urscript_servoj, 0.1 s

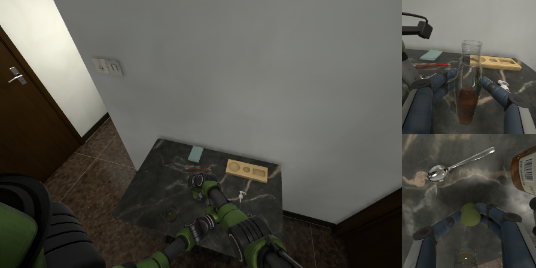R joints -38 33 33 33 -34 130, 531 170 51, 0 0 -100, -41 -91 0, 24, tips 0 -20 144, 12 20 147, -12 22 146. L joints -24 -7 64 142 -28 -50, 536 43 98, 97 0 -23, 0 -100 -1, 36, tips 0 27 144, 12 -27 147, -12 -27 147. Torso joints 752. Base. Camera 110 23 1009, 66 19 -72, 27 -96 0
servoj([-0.6590, 0.5756, 0.5711, 0.5712, -0.5852, 2.2648]) # right
rq_move(207) # right
set_thumb([0.000, -0.020, 0.144]) # right
set_index([0.012, 0.020, 0.147]) # right
set_middle([-0.012, 0.022, 0.146]) # right
servoj([-0.4226, -0.1168, 1.1107, 2.4808, -0.4807, -0.8764]) # left
rq_move(181) # left
set_thumb([0.000, 0.027, 0.144]) # left
set_index([0.012, -0.027, 0.147]) # left
set_middle([-0.012, -0.027, 0.147]) # left
set_torso([0.752])
set_base([0.000, 0.000, 0.0000])

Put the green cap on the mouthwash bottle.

servoj([-0.6603, 0.5746, 0.5717, 0.5702, -0.5854, 2.2666]) # right
rq_move(238) # right
set_thumb([0.000, 0.001, 0.135]) # right
set_index([0.012, 0.000, 0.139]) # right
set_middle([-0.012, 0.002, 0.138]) # right
servoj([-0.4213, -0.0580, 0.9518, 2.5769, -0.5601, -0.9851]) # left
rq_move(212) # left
set_thumb([0.000, -0.006, 0.129]) # left
set_index([0.012, 0.001, 0.136]) # left
set_middle([-0.012, 0.001, 0.136]) # left
set_torso([0.776])
